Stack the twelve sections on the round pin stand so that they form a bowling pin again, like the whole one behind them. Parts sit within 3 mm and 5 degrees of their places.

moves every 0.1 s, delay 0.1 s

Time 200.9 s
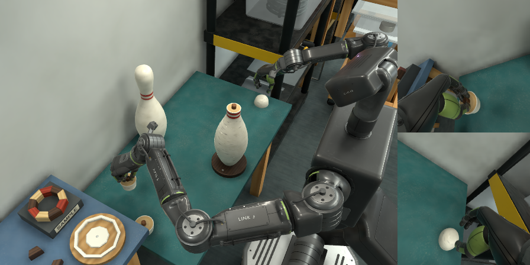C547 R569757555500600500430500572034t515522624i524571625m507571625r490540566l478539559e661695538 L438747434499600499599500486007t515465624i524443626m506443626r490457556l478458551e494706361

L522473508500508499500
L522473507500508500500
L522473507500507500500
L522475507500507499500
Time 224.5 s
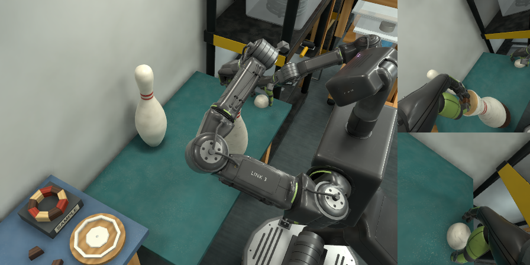C547 R569773555500600500430500572080t515499624i524594625m507594625r490540566l478539559e657699540 L526685470500600500558500418007t516465624i524444626m506442625r490457556l478458551e501664388

hold
L500500498t502486495i499507498
L499501498
hold
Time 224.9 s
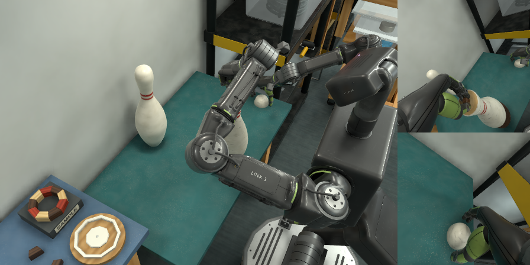C547 R569773555500600500430500572080t515499624i524594625m507594625r490540566l478539559e657699540 L526685470500600500558500418007t516465624i524444626m506442625r490457556l478458551e501664388

L500499499
hold
hold
hold
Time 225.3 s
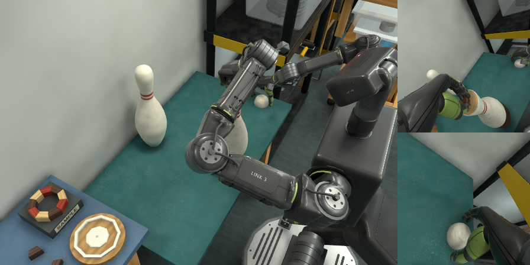C547 R569773555500600500430500572080t515499624i524594625m507594625r490540566l478539559e657699540 L526685470500600500558500418007t516465624i525444626m507442625r490457556l478458551e501664388

hold
hold
Lt501493498i499504499m500503499
Lt499500500i500501500m500501500
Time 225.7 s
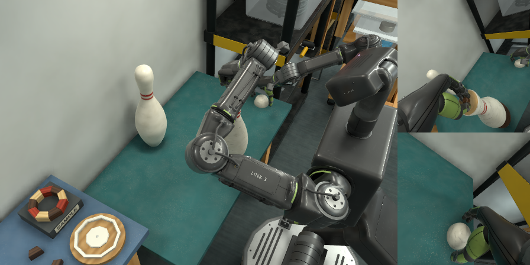C547 R569773555500600500430500572080t515499624i524594625m507594625r490540566l478539559e657699540 L526685470500600500558500418007t516465624i525444626m507442625r490457556l478458551e501664388

Lt500502500i500498500m500498500
Lt500504500i500495500m500496500
Lt500510499i499487499m500489499r500501502l500501501
Lt500513500i500482499m500485500r500500504l501503503
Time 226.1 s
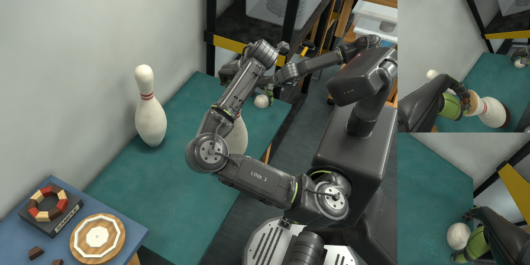C547 R569773555500600500430500572080t515499624i524594625m507594625r490540566l478539559e657699540 L526685470500600500558500418013t516468625i525441626m507439625r490457556l478458551e501664388

Lt500508500i499485499m500491500r500501504l501502505
Li499495499r500502507l500501503
Lt499500500i499502500m500501500l500500502
Lr500501504l500500503
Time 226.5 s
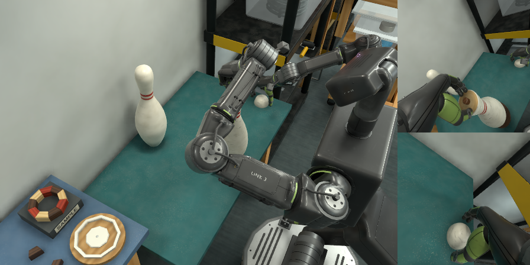C547 R569773555500600500430500572080t515499624i524594625m507594625r490540566l478539559e657699540 L526685470500600500558500418036t516478624i524426625m507428625r490459562l479461555e501665388

L500498498r500500502
L500496498l500500503
R500499499 L498491496
L494486494l500500502
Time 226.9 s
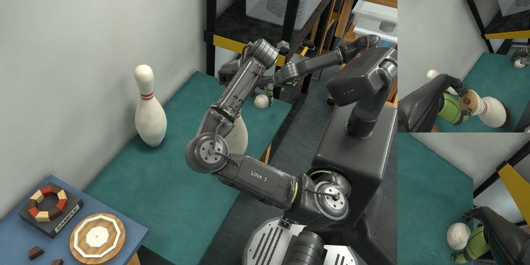C547 R569773555500600500430500572080t515499624i524594625m507594625r490540566l478539559e657699540 L526684469500600500558500418035t515478624i523428625m507428625r490460565l479461558e501664388

R500500499 L487484489
L478486482
R500499498 L471491476500499500500
R500499498 L466498473500497500500
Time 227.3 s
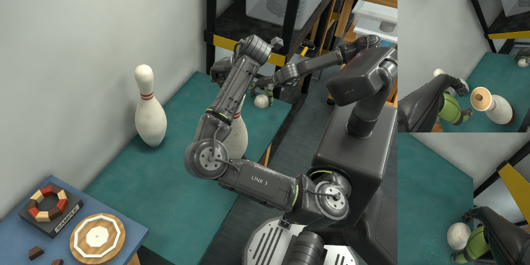C547 R569773555500600500430500572080t515499624i524594625m507594625r490540566l478539559e657699540 L518678464500600500558500418035t515478624i523429625m507428625r490460566l478461560e501664383

R501500498 L465505473500494500500
R501500499 L465512473500492500500
R501500500 L465518475499492501500
R500500500 L465521478499492501500
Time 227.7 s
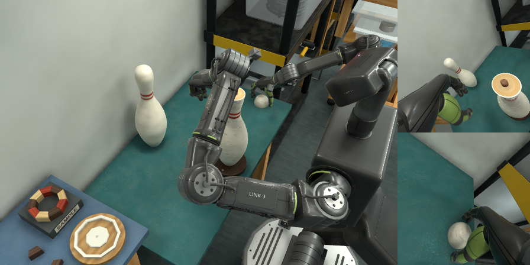C547 R569773554500600500430500572080t515499624i524594625m507594625r490540566l478539559e657699540 L503682453500600500565500424035t515478624i523429625m507428625r490460566l478461560e497669371

R500500499 L466523479500491500500e498515475
R500500499 L467524478500491500500
R500500499 L467524476500491500500
R500500500 L467523477500491500500
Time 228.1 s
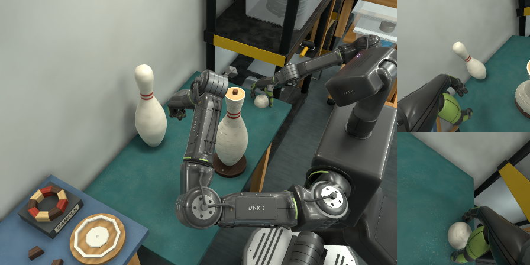C547 R569774555500600500430500572080t515499624i524594625m507594625r490540566l478539559e657699540 L487693444500600499575499434035t515478624i523429625m507428625r490460566l478461560e496677360

L467524479500492501500
R501500499 L468525481500492501500
L470523481500492500500
R500500499 L473520482500493500500
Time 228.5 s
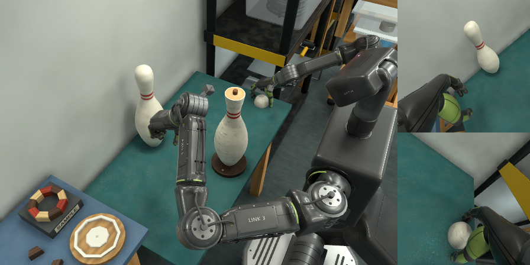C547 R569775555500600500430500572080t515499624i524594625m507594625r490540566l478539559e657699540 L472704435500600499583500444035t515478624i523429625m507428625r490460566l478461560e496684351

R500500499 L476518484500494501500
L480515487500495501500
L484511490500497500500
L488507492
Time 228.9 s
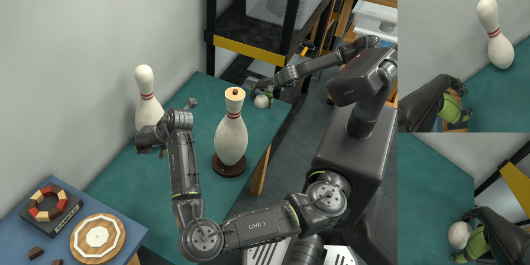C547 R569775555500600500430500572080t515499624i524594625m507594625r490540566l478539559e657699540 L462711429500600499587499451035t515478624i523429625m507428625r490460566l478461560e497689346

L493504494e502500495
R500499499 L496502497
L498500498
hold
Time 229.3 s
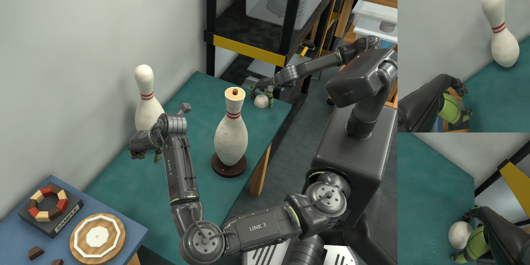C547 R569775555500600500430500572080t515499624i524594625m507594625r490540566l478539559e657700540 L459713427500600499587499451035t515478624i523429625m507428625r490460566l478461560e498690345

hold
Rt500505500i500494500m500495500
hold
Ri500494500m500495500
Rt500505500i500494500m500495500
Rt500505500i500494500m500495500
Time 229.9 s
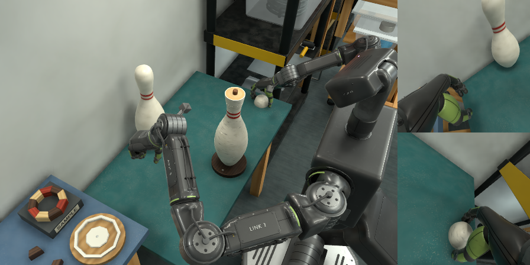C547 R569775555500600500430500572070t515504624i524588625m507589625r490540566l478539559e657700540 L459713427500600499587499451035t515478624i523429625m507428625r490460566l478461560e498690345

Ri500494500m500495500
Rt500504500i500495500m500495500
Rt500504500i500495500m500495500
Rt500499500i499500500m500495500
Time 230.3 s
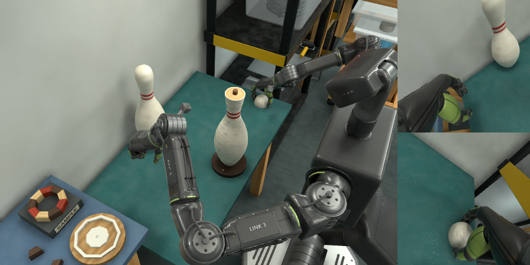C547 R569775555500600500430500572060t515508624i524582625m506584625r490540566l478539559e657700540 L459713427500600499587499451035t515478624i523429625m507428625r490460566l478461560e498690345

Rt500501500i500499500m499500500
Rt501506500i500498500m500499500
Rt501512500i500495500m500497500r500500497l501500498
Rt501513499i499494499m500495499
Rr500500497l501500497
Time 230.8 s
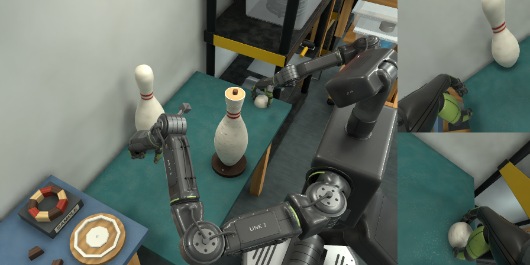C547 R569775555500600500430500572057t515509625i524581625m506582625r490540564l479539558e657700540 L459713427500600499587499451035t515478624i523429625m507428625r490460566l478461560e498690345

Rt500512499i499493500m500494499r500500497
R500499499l500500498
Rr500500497l500500498
Rr500500497l500501498
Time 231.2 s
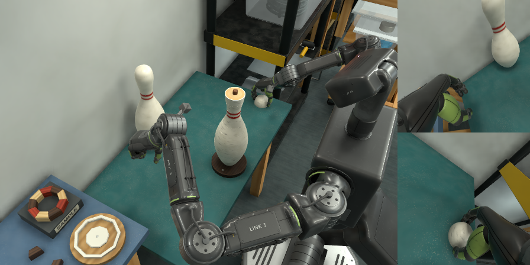C547 R569775555500600501430500572056t515510624i524581626m506581625r490540561l479539555e657700540 L459713427500600499587499451035t515478624i523429625m507428625r490460566l478461560e498690345

hold
Rr500501497l500501498
hold
hold
Rr500501499l500501498
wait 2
Rr500501499
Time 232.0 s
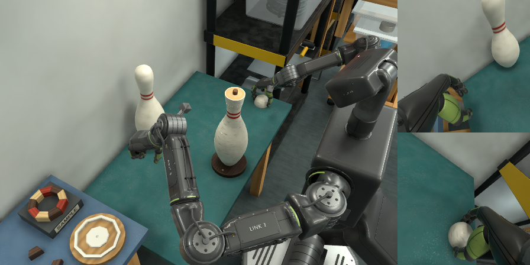C547 R569775555500600501430500572056t515510624i524581626m506581625r490542557l478542551e657700540 L459713427500600499587499451035t515478624i523429625m507428625r490460566l478461560e498690345

R500498499
R500495499
R500491499
R500488499
R499488498
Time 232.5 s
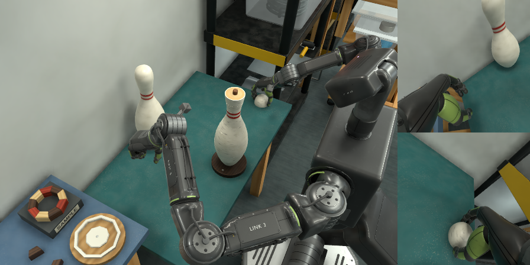C547 R568773554500600500430500572056t515510624i524581626m506581625r490542556l478542551e657699540 L459713427500600499587499451035t515478624i523429625m507428625r490460566l478461560e498690345

R499489497
R500491497
R500494499
hold
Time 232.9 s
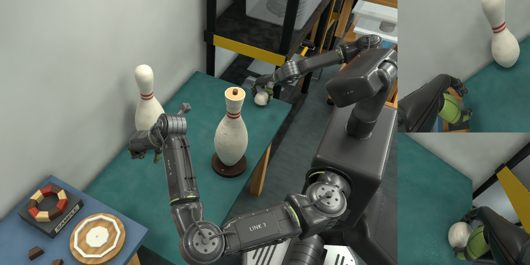C547 R568769554500600500430500572056t515510624i524581626m506581625r490542556l478542551e658698539 L459713427500600499587499451035t515478624i523429625m507428625r490460566l478461560e498690345

hold
hold
R500498498
hold
R499496498
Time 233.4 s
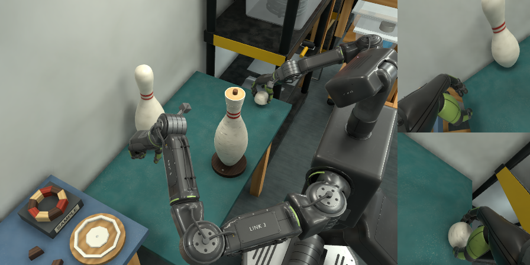C547 R568769553500600500430500572056t515510624i524581626m506581625r490542556l478542551e658698539 L459713427500600499587499451035t515478624i523429625m507428625r490460566l478461560e498690345

R498494497
R498492495
R498490494
R497488494
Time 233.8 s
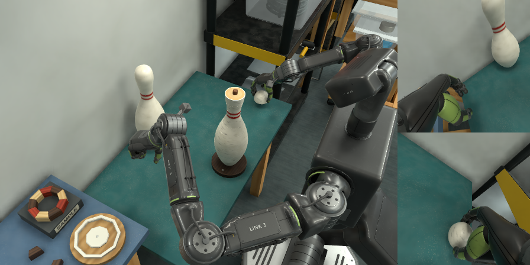C547 R567766552500600501430500572056t515510624i524581626m506581625r490542556l478542551e658698539 L459713427500600499587499451035t515478624i523429625m507428625r490460566l478461560e498690345

R496486493
R495483491
R494481489500499500500
R493479488500498500500
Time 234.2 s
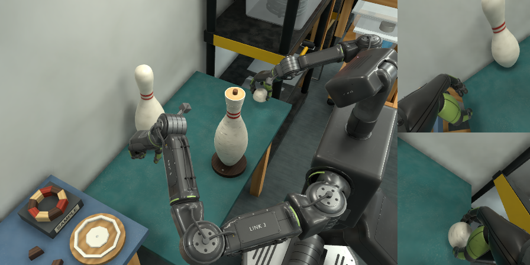C547 R565760549500600501430500572056t515510624i524581626m506581625r490542556l478542551e657698540 L459713427500600499587499451035t515478624i523429625m507428625r490460566l478461560e498690345

R492477488500496500500
R492476487500495500500
R493474485500495500500
R493472484500494500500
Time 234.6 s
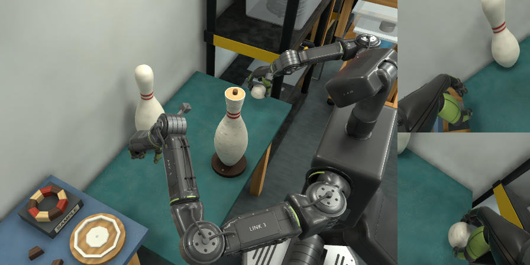C547 R561750544500600501426499567056t515510624i524581626m506581625r490542556l478542551e655699541 L459713427500600499587499451035t515478624i523429625m507428625r490460566l478461560e498690345

R492471484500494500500
R492471483500494500500
R492471483500494500500
R492470484500494500500e485497505
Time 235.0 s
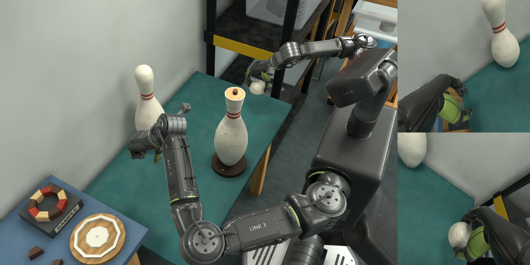C547 R558738537500600501420499560056t515510624i524581626m506581625r490542556l478542551e651699542 L459713427500600499587499451035t515478624i523429625m507428625r490460566l478461560e498690345

R492470484500495500500
R491471484500495500500
R490472484499494500500
R490470484499494500500
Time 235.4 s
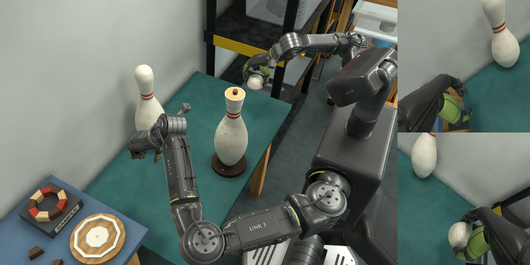C547 R553726530500600501415499553056t515510624i524581626m506581625r490542556l478542551e643699544 L459714427500600499587499451035t515478624i523429625m507428625r490460566l478461560e498690345

R492470484500494500500
R492471485500494500500
R492471485500494500500
R491471485500494500500
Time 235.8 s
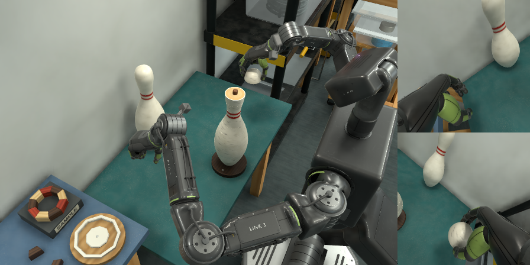C547 R549713524500600500411500545056t515510624i524581626m506581625r490542556l478542551e633697546 L459713427500600499587499451035t515478624i523429625m507428625r490460566l478461560e498690345

R490471485500494500500
R490471484500494500500
R491470484500495500500
R492472484500495500500
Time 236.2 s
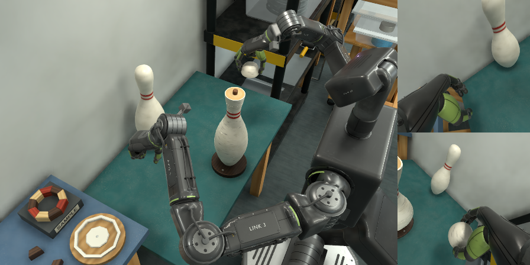C547 R544700517500600500407500537056t515510624i524581626m506581625r490542556l478542551e621693546 L459713427500600499587499451035t515478624i523429625m507428625r490460566l478461560e498690345

R493473484500494500500e481481496
R493472484500494500500e486476495
R492471484500494500500e487474494
R491472483500494500500e485475492
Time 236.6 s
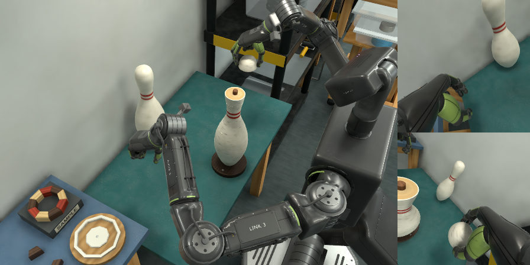C547 R541688510500600500404500528056t515510624i524581626m506581625r490542556l478542551e612685545 L459714427500600499587499451035t515478624i523429625m507428625r490460566l478461560e498689344

R489473482500494501500
R490478479500495501500e486478491
R492483476500495500500
R494489474500495500500e486486491
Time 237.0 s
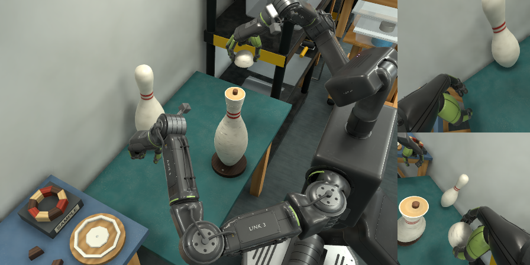C547 R536678502500600500402500520056t515510624i524581626m506581625r490542556l478542551e605674541 L459713427500600499587499451035t515478624i523429625m507428625r490460566l478461560e498689344

R494495472499495500500
R493498471499495501500
R493499472500495501500
R494499474500495500500
